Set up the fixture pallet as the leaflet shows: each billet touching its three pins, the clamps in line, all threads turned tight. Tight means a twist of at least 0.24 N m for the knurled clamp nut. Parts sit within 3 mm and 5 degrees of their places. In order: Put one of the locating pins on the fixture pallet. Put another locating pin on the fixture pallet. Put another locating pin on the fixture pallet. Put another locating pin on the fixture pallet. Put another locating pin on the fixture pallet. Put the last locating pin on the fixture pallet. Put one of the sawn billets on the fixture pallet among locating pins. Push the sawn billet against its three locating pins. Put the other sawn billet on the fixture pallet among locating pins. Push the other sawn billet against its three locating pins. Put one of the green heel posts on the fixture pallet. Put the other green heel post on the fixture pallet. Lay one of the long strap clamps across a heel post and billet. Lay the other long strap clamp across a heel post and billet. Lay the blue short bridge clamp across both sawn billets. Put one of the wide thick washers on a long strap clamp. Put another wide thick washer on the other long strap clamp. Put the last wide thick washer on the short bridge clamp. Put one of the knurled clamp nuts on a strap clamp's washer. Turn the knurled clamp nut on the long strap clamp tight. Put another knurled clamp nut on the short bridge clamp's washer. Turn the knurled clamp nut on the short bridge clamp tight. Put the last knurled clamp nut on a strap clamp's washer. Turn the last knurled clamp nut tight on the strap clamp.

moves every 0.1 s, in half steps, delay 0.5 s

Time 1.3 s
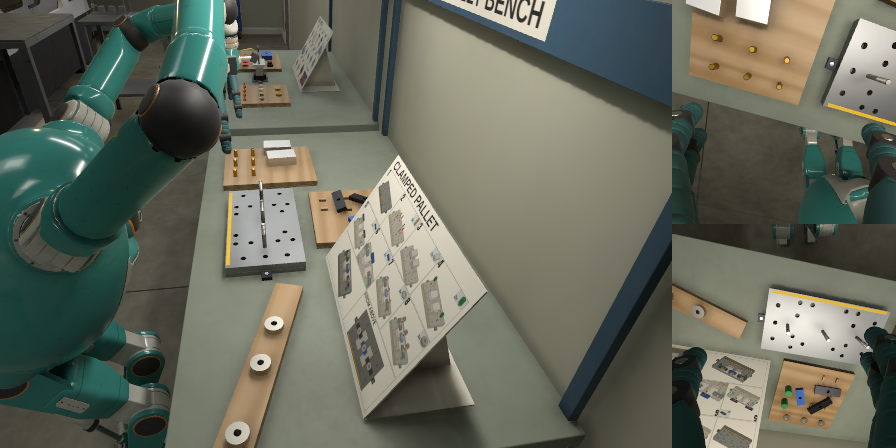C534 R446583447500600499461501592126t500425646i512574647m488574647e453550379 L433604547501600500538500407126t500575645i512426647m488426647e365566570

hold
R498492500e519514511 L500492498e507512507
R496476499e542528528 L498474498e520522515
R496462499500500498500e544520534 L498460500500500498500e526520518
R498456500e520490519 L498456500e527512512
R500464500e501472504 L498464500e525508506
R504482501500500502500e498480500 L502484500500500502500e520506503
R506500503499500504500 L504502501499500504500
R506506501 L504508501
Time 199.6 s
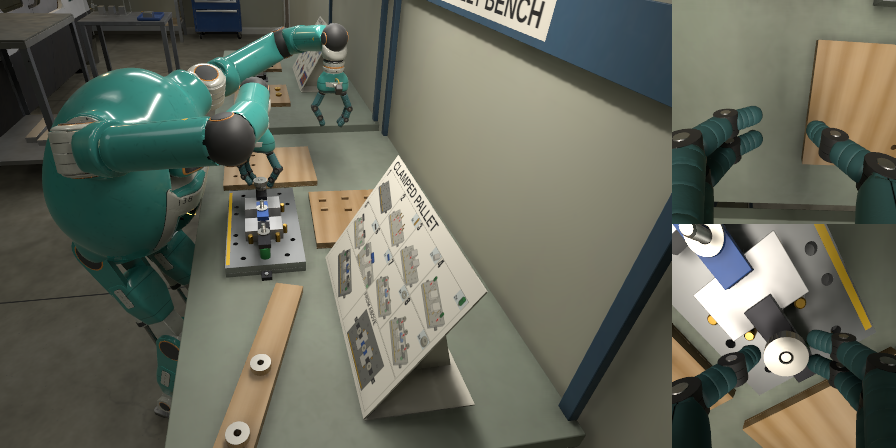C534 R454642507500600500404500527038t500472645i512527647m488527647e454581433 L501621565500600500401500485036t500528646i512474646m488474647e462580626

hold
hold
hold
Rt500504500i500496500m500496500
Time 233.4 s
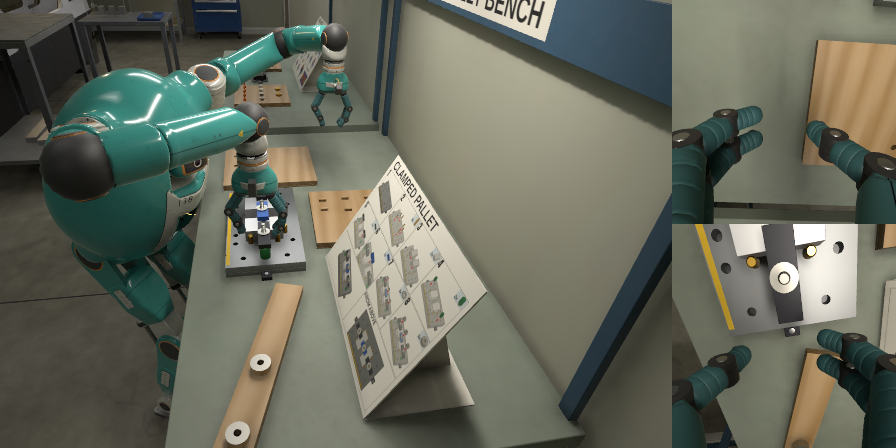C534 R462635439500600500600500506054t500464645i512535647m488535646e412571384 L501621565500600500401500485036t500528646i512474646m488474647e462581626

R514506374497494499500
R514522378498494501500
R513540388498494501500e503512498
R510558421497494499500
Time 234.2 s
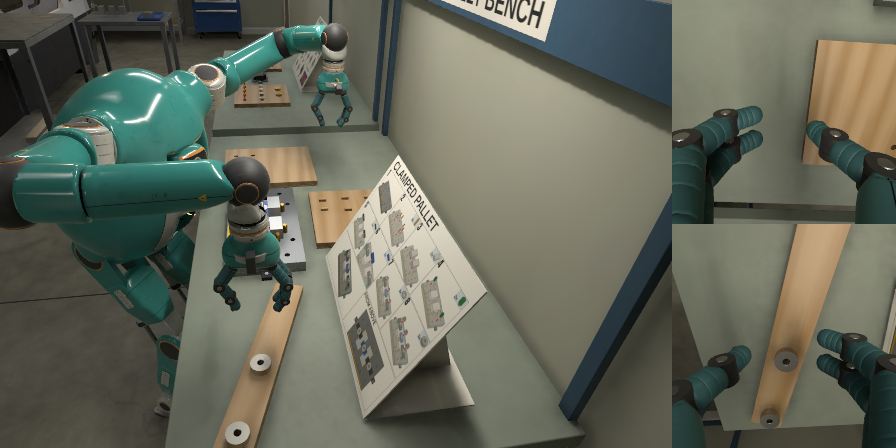C534 R468636385500600501599500515054t500464645i512535647m488535646e395577376 L501621565500600500401500485036t500528646i512474646m488474647e462581626

hold
hold
R502510499t500502500i500497500m500498500
R502520499t500505500i500495500m500495500
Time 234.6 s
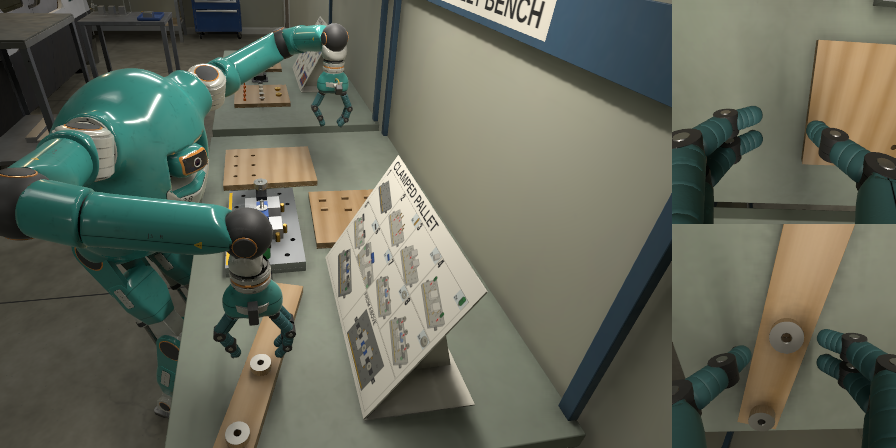C534 R470648374500600500598500518054t500464645i512535647m488535646e396580375 L501621565500600500401500485036t500528646i512474646m488474647e462581626

R502530499i500495500
R500532500t500505500i500495500m500495500
R500530500t500504500i500495500m500495500
R500522500t500505500i500495500m500495500
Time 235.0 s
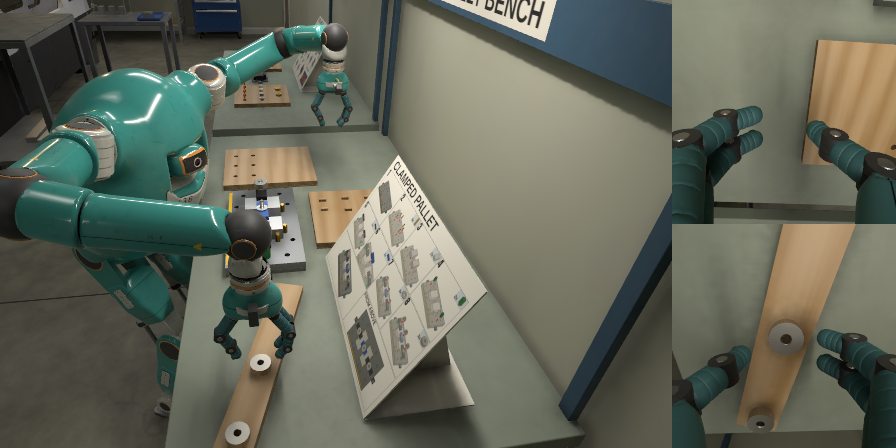C534 R469648374500600500598500518054t500464645i512535647m488535646e396580375 L501621565500600500401500485036t500528646i512474646m488474647e462581626

R500512500t500504500i500495500m500495500
Rt500504500i500495500m500495500
Rt500504500i500495500m500495500
R500500500t500504500i500495500m500495500
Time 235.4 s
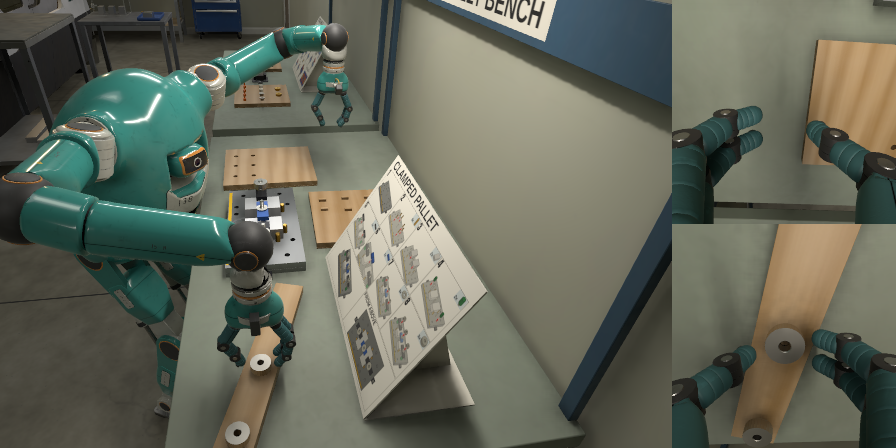C534 R470655373500600500598500518043t500469645i512529647m488530646e397583375 L501621565500600500401500485036t500528646i512474646m488474647e462581626

Rt500499500i500499500m500495500
Rt500503499i500497499m500498499
Rt500508498i500494498m500495499
Rt500514496i500491497m500493497
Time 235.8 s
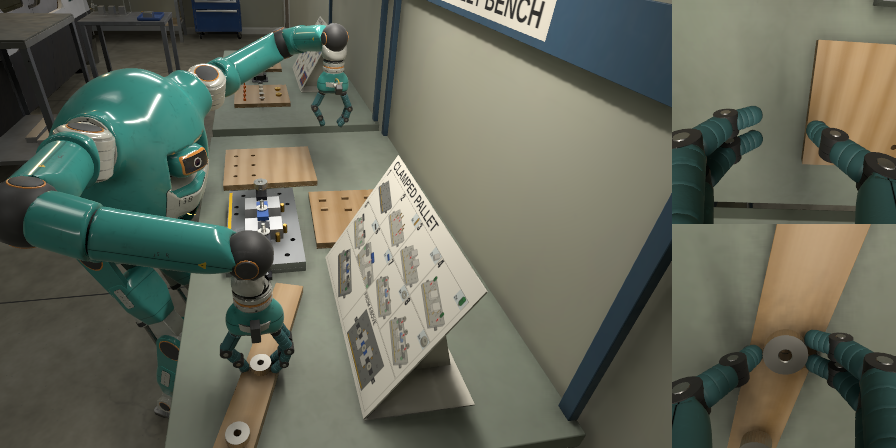C534 R470657373500600500598500518032t500474645i512524647m488524646e397583375 L501621565500600500401500485036t500528646i512474646m488474647e462581626

Ri500490497m500492497
Rt500513496i500489497m500490497
R500498500
R500486500
R501470502500494500500i500490497
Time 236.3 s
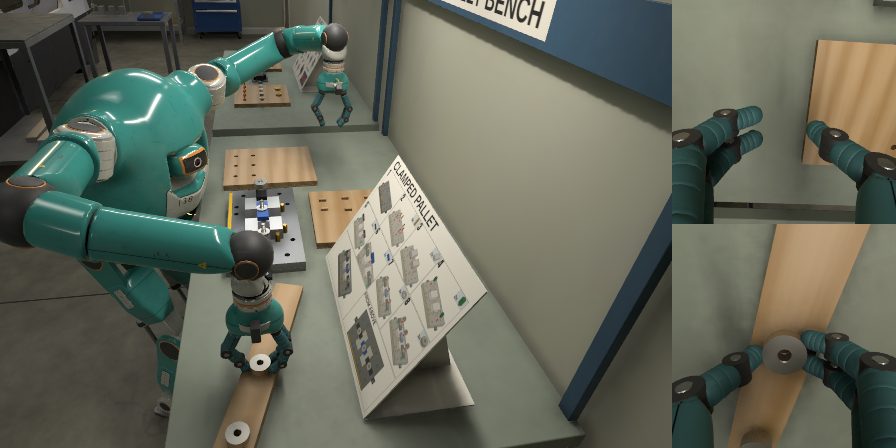C534 R470657373500600500598500518029t500476645i512522647m488522646e397583375 L501621565500600500401500485036t500528646i512474646m488474647e462581626

R501444506500474500500
R500422514500450500500
R495414538500430500500
R492422564500418500500e491472505
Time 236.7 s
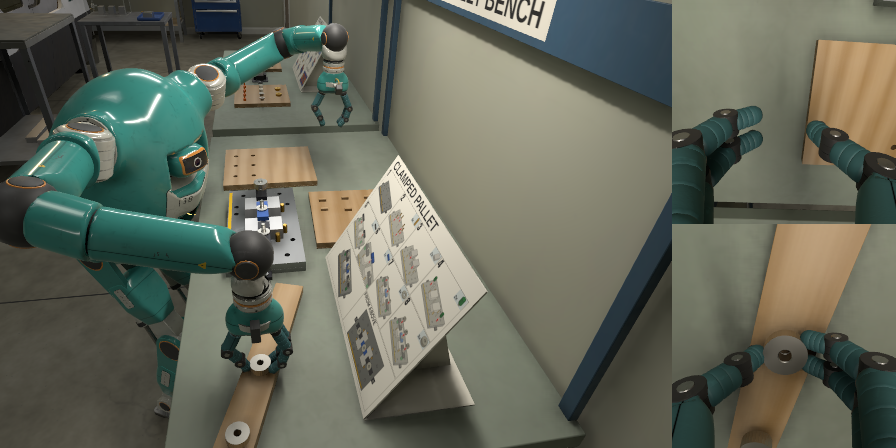C534 R470656373500600500598500518027t500477645i512521646m488521646e397583375 L501621565500600500401500485036t500528646i512474646m488474647e462581626

R492444585500414500500e499478506
R492468601499412503500e509484506
R491486607499412503500e515494505
R492494609500412500500e520496506
